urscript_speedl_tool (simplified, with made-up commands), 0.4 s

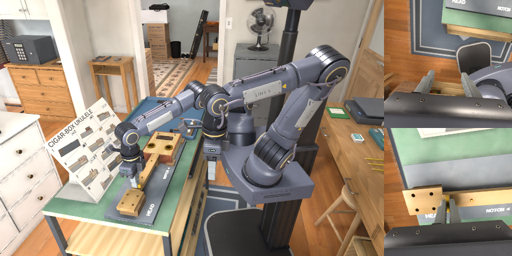R -227 667 716, 0 100 0, 22 0 98, 6. L 55 489 585, 0 100 0, 16 0 99, 58. Base. Camera 1606, -1 51 86, 100 2 0

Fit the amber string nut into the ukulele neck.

right: speedl(in_tool([-0.002, 0.000, 0.013, 0.00, 0.00, 0.00]), a=5)
right: rq_move(255)
left: speedl(in_tool([0.000, 0.000, 0.000, 0.00, 0.00, 0.00]), a=5)
left: rq_move(120)
set_base([0.000, 0.000, 0.000])
